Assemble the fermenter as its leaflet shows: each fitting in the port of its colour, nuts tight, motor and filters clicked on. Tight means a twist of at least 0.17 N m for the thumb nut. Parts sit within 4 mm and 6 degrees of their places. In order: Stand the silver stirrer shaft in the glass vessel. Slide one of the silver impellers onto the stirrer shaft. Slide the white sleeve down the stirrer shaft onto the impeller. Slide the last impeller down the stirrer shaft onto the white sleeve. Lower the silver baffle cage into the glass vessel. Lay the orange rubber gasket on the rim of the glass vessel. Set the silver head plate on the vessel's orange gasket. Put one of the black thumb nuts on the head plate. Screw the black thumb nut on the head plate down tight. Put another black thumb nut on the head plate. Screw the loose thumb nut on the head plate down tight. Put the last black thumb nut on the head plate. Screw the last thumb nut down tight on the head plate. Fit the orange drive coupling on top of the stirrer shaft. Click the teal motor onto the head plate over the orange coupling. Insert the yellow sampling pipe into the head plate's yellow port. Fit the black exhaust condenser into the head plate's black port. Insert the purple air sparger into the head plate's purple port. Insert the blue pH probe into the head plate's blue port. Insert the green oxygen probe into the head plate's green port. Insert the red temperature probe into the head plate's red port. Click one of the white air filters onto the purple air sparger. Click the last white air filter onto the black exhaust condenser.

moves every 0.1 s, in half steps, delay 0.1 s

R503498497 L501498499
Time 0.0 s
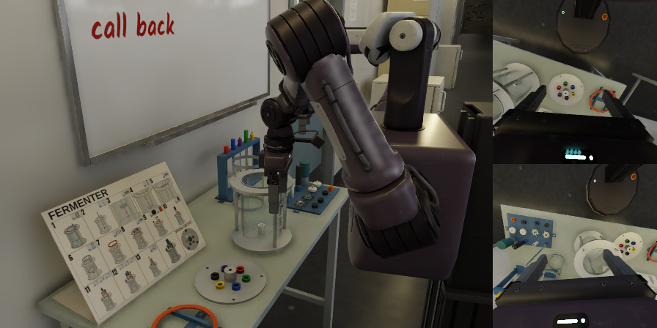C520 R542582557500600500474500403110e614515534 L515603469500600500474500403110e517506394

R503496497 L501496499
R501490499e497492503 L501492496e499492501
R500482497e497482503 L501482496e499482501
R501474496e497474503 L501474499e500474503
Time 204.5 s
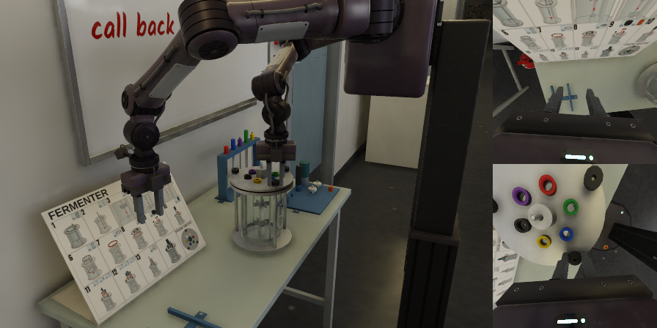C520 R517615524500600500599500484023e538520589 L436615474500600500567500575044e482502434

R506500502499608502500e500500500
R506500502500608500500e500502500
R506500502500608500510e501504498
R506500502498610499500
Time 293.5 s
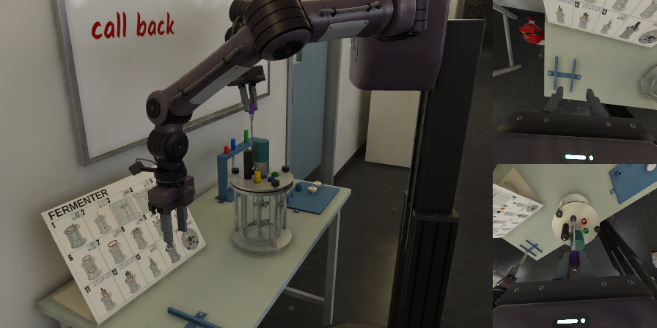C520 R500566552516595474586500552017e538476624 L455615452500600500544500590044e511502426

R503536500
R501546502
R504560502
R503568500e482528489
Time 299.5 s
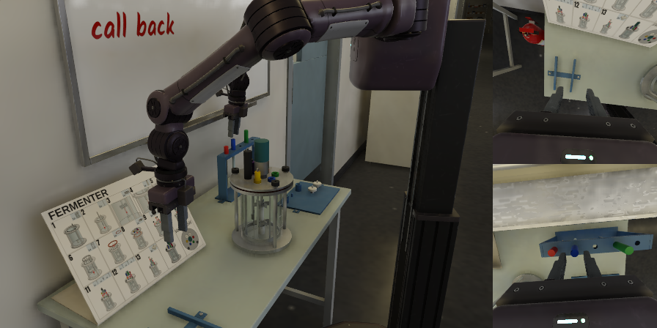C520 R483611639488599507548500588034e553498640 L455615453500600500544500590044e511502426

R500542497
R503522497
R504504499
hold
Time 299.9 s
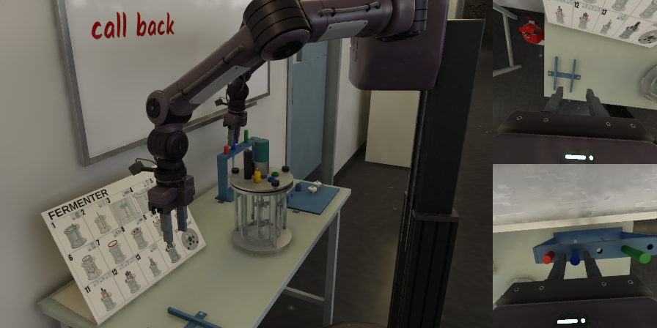C520 R482619639488599507548500588034e550503638 L455615453500600500544500590044e511502426

R502498499500500500466
R502498499
hold
hold
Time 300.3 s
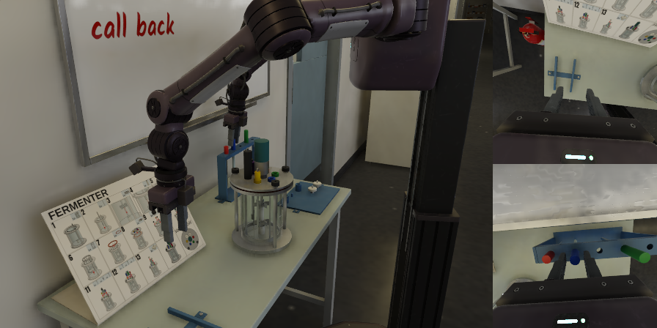C520 R482619639488599507548500588034e550503638 L455615453500600500544500590044e511502426

hold
hold
hold
hold
R502472499
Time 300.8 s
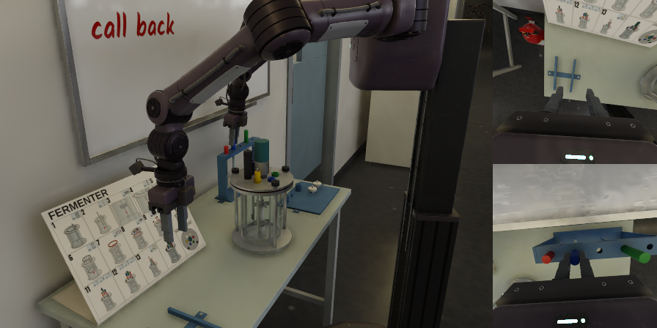C520 R482619639488599507548500588017e550503638 L455615453500600500544500590044e511502426

R502444499
R503424500
R504414499
R504404499
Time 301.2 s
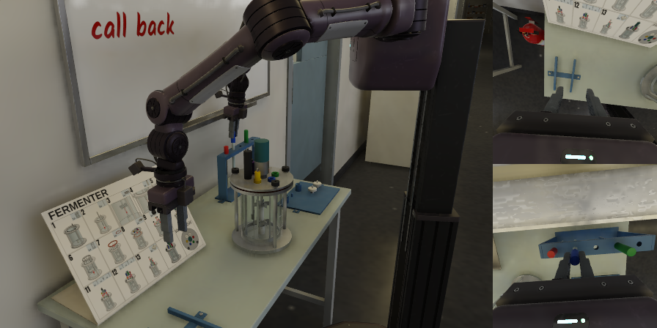C520 R482609639488599507548500588017e553498640 L455615453500600500544500590044e511502426

R503396500
R502390499
R504394492500500500500
R509414461
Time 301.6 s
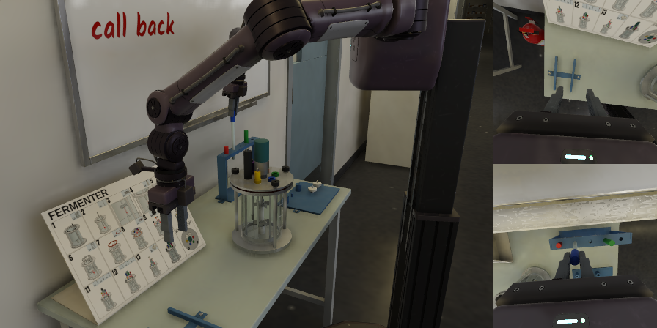C520 R482586639488599507548500588017e560490644 L455615453500600500544500590044e511502426

R516438426
R524460404e487480490
R527472396e482480489
R533478396
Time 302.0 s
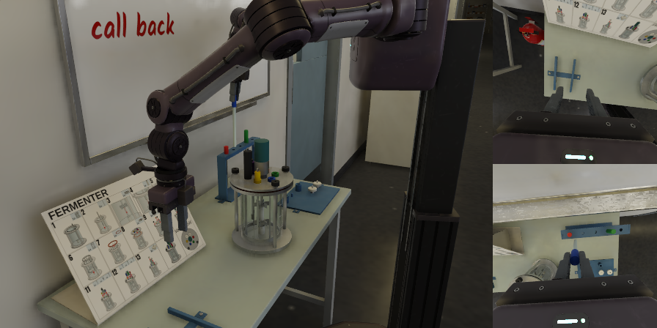C520 R485572625487599507548500588017e562485644 L455615453500600500544500590044e511502426

R537482398e475480482
R544486400e472472479
R547486400e469472476
R548488402e464468470
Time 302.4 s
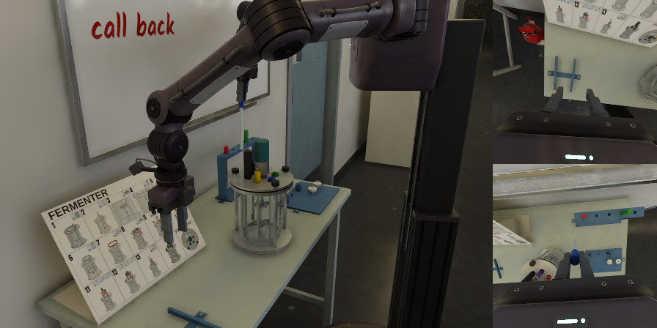C520 R493568602487599507548500588017e558480641 L455615453500600500544500590044e511502426

R551488402e459470464
R551490402e455464457
R552492404e453460448
R552492404e451472445
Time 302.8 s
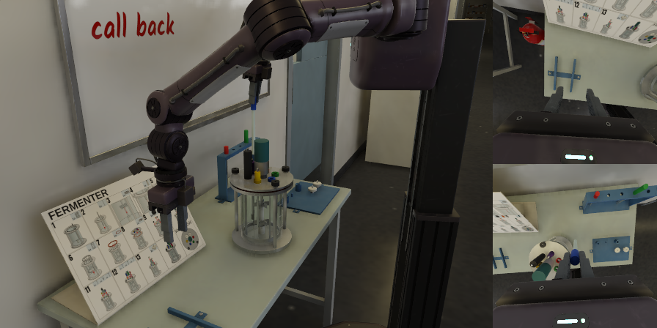C520 R503565581487599507548500588017e550472634 L455615453500600500544500590044e511502426

R550494405e447484440
R545496402499500498500e442482426
R538498400e447468409
R524500398e450472401
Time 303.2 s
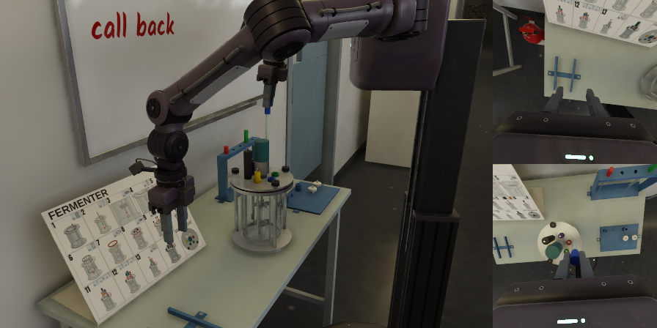C520 R514564559488599507548500588017e539466619 L455615452500600500544500590044e511502426

R507502403e455490407
R495504426
R492508454
R496504483
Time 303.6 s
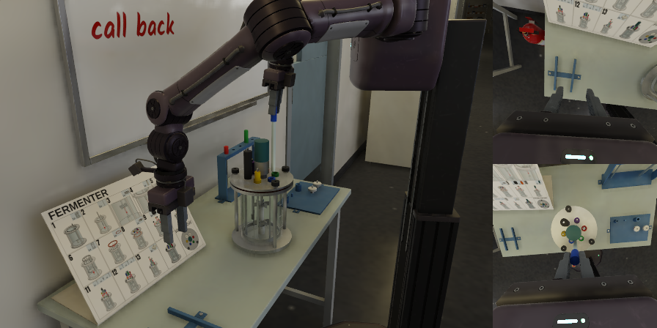C520 R516565538488599507548499588017e529463599 L455615452500600500544500590044e511502426

R502500499
hold
hold
hold
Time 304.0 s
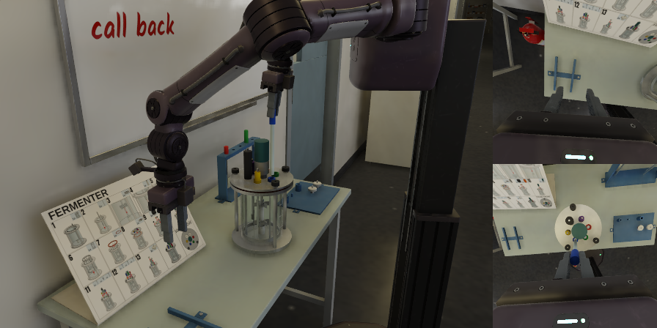C520 R515566536488599506548500588017e528464597 L455615453500600500544500590044e511502426

hold
R501500502
R501500504
hold
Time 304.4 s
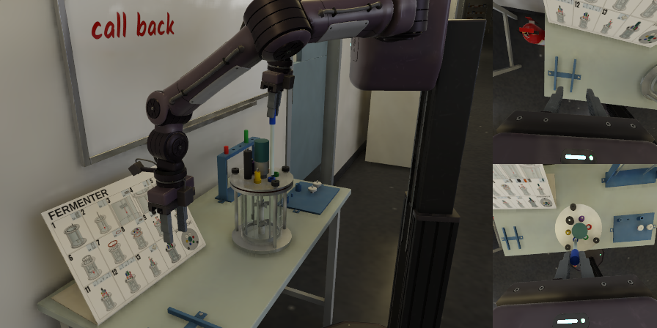C520 R515566535488599507548500588017e528464596 L455615452500600500544500590044e511502426

hold
hold
hold
hold
hold
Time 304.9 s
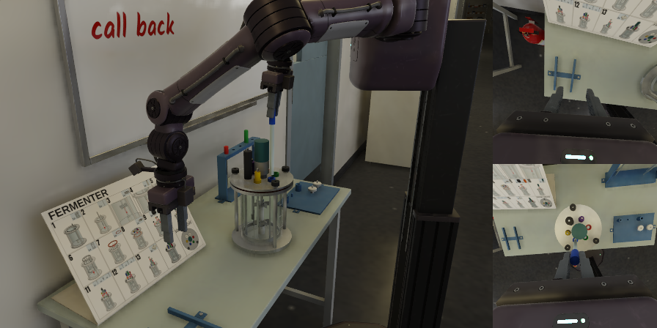C520 R515566535488599507548500588017e528464597 L455615452500600500544500590044e511502426

hold
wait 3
R504498505
hold
hold
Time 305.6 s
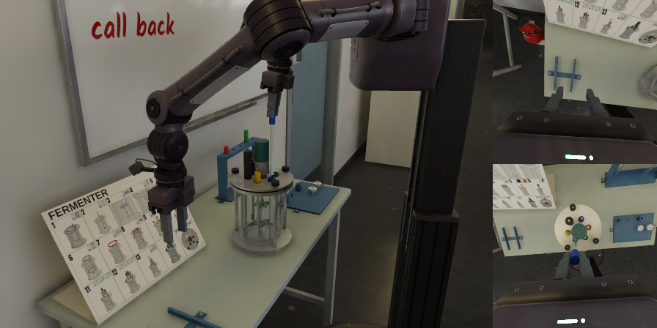C520 R515566536488599507548500588017e528464597 L455615452500600500544500590044e511502426

hold
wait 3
R503508500
R501520502
R503532503
